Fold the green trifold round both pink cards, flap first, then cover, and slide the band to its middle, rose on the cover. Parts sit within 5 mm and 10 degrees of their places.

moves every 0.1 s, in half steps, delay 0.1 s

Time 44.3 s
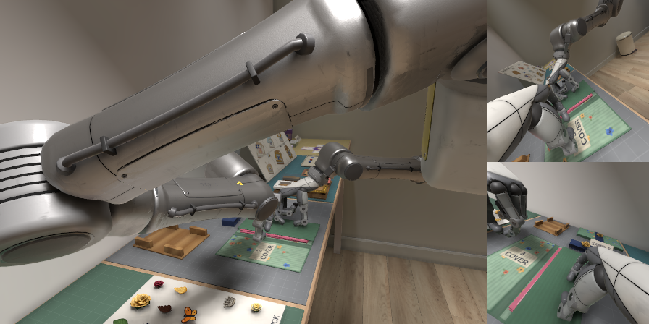C515 R529601454485594469406497535012t516530622i518571624m507547580r489543571e648562459 L510587418505599513461514409005t517465621i519437622m507452571r489455563e456520314

L516468533t500498500i500502500m500500505r500501505
L516470535t500499500i500500501m500499502r500500501
L516476535t500498500i500501500
L516480535t500496499i500503499m500500499r500500498
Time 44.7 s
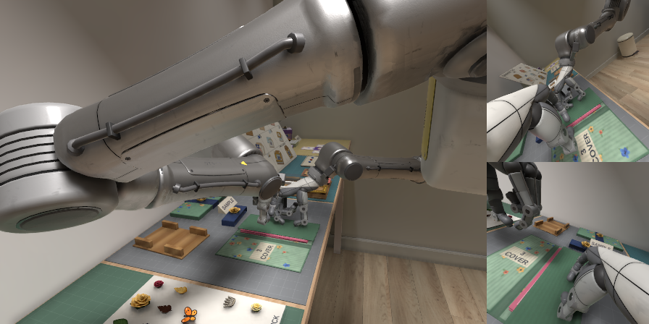C515 R529601454485594469406497535012t516530622i518571624m507547580r489543571e648562459 L513580425505599513461514409003t517464622i519437623m507453579r489457571e456517322

L517484537t500497499i500502498
L515488540t500502500i500497500m499500500r500499500
L504498544t499507501i499492501m500500502r500500502
L491510549t499508501i499492501m500500502
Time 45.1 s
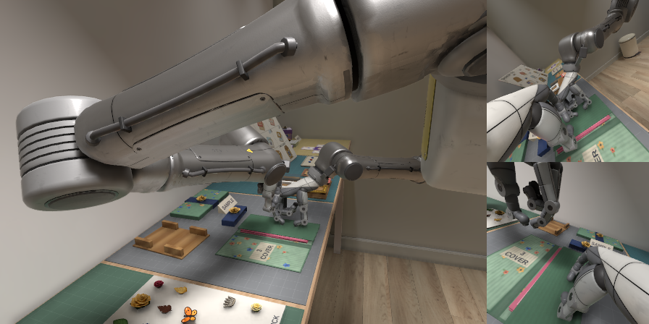C515 R529601454485594469406497535012t516530622i518571624m507547580r489543571e648562459 L516577434505599513461514409000t518462621i519437622m507453578r489456569e457516331

L478516554
L474516555
Rt499495504 L476516557e509480549
L478516556e512482551
